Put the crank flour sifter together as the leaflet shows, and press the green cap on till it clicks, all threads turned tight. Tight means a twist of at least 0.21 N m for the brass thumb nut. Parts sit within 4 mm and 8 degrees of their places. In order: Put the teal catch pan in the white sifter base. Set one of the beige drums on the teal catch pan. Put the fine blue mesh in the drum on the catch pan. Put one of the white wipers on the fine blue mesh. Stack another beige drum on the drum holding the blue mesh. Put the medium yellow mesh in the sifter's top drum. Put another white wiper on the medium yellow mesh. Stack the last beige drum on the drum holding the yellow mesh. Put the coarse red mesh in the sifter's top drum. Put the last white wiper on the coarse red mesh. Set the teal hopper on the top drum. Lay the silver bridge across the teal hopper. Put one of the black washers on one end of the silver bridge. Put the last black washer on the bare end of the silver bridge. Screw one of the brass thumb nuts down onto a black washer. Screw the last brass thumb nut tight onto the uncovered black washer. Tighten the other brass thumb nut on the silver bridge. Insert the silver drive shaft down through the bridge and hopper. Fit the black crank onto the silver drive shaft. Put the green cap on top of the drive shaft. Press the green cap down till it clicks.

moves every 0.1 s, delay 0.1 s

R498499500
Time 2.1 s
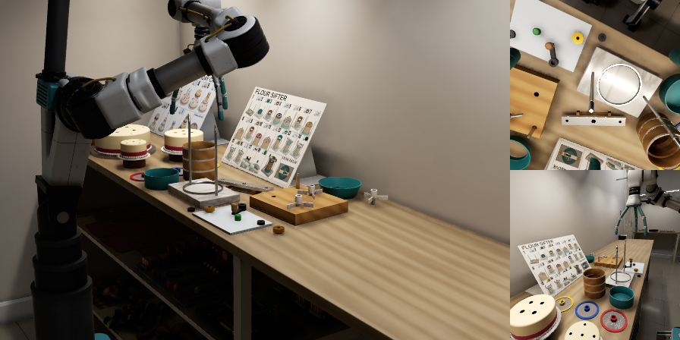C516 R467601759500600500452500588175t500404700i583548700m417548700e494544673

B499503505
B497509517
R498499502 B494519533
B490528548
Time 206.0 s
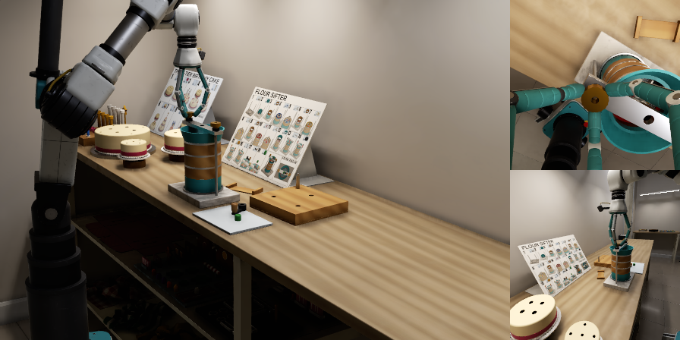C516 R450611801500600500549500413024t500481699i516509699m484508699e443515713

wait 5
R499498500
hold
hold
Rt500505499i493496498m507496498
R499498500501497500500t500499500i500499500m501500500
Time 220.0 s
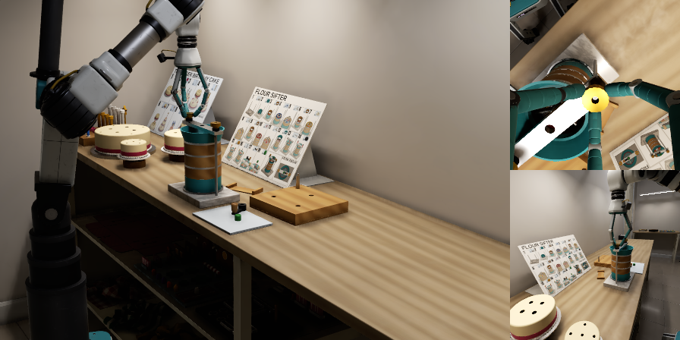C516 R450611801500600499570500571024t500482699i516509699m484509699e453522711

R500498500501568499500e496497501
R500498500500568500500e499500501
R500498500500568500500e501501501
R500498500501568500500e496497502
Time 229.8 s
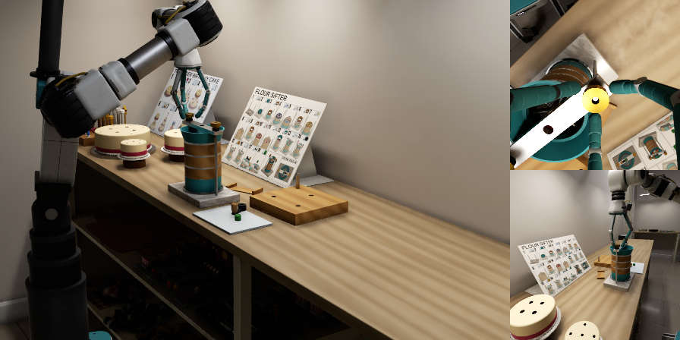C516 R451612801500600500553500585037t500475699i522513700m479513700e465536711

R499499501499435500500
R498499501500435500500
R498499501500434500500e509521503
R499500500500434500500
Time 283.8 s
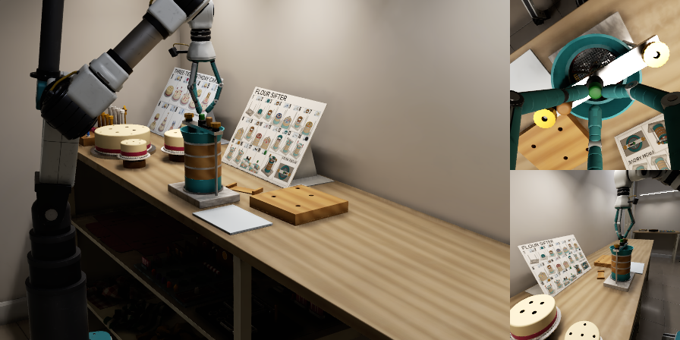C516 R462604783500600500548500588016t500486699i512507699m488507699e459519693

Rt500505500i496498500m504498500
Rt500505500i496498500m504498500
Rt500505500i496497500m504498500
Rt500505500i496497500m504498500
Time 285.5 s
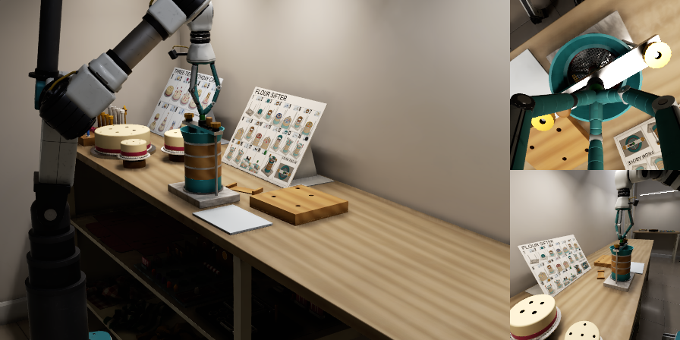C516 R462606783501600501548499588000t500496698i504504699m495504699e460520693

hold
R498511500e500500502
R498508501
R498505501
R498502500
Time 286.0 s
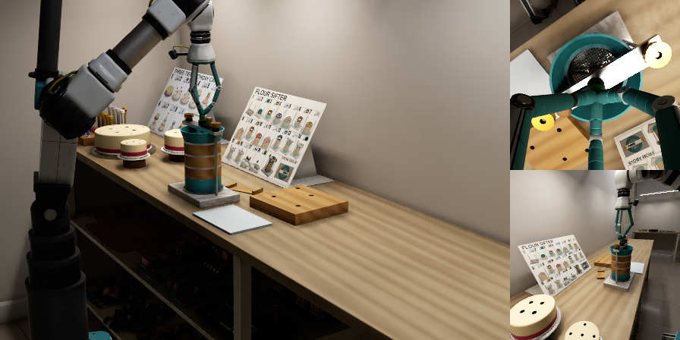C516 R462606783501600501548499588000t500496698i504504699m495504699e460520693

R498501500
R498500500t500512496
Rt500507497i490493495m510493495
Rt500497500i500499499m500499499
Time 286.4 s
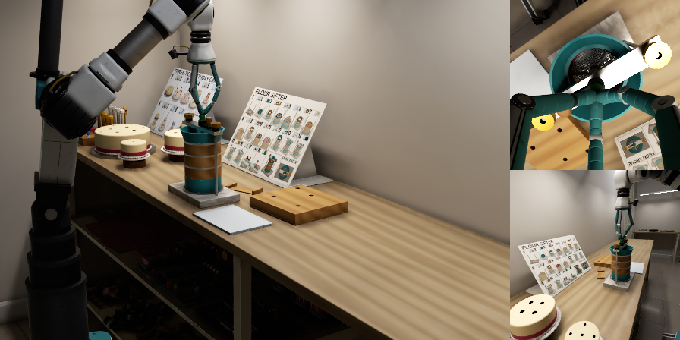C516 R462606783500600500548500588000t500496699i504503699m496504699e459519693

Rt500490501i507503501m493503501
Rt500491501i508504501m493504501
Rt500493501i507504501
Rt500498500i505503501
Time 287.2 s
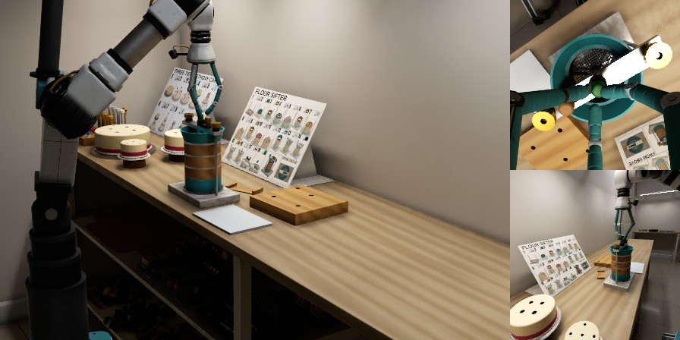C516 R462606783500600500548500588017t500485700i514508699m488507700e459519693

R498473501t500486500i510506500m487507500
R498460501e491491498
R498452501e489489499
R498451500e488489500
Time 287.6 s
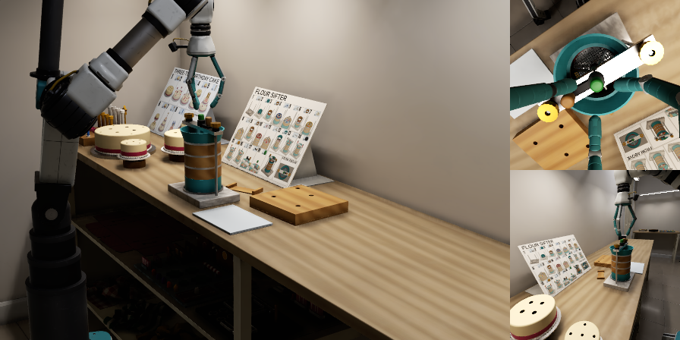C516 R462599783500600500548500588049t500469700i527516700m474515700e458518692

R498460501e491492501
R499472501
R499485501
hold
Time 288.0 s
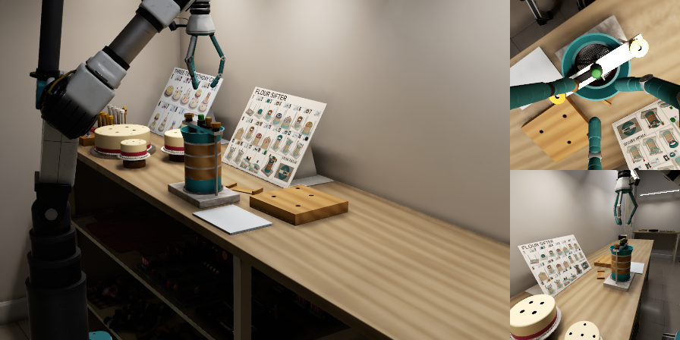C516 R462585783500600500548500588050t500468700i527516700m473516700e454514692

hold
hold
hold
hold
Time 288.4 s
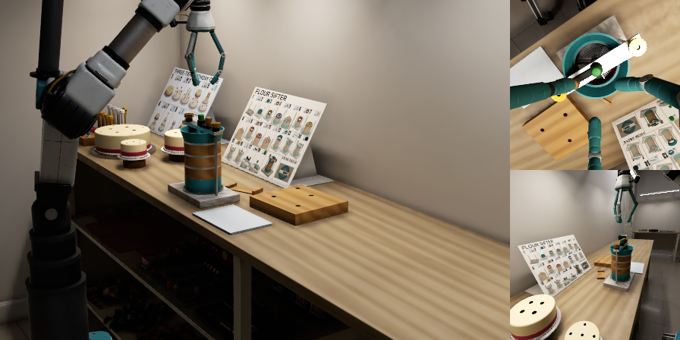C516 R462583783500600500548500588050t500468700i527516700m473516700e454514692

hold
hold
hold
hold
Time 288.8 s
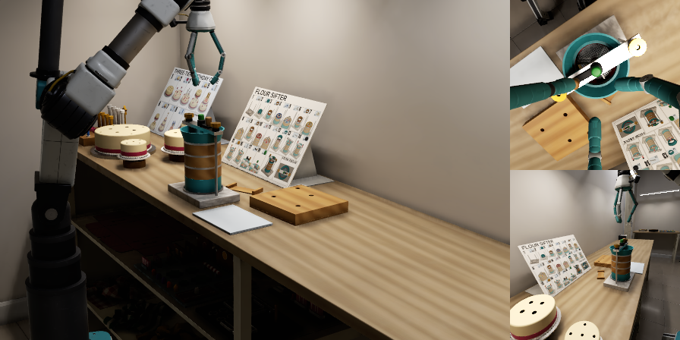C516 R462583783500600500548500588050t500468700i527516700m473516700e454514692

hold
hold
hold
hold
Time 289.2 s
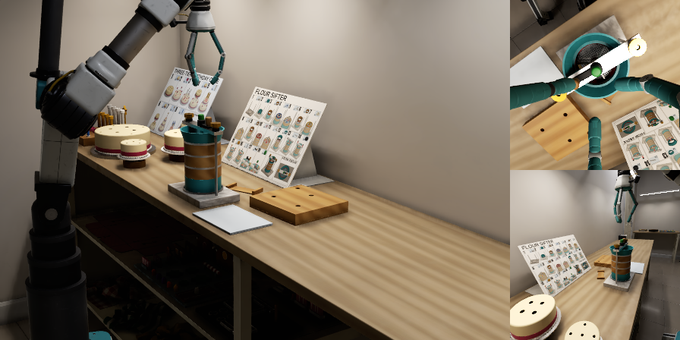C516 R462583783500600500548500588050t500468700i527516700m473516700e454514692

done
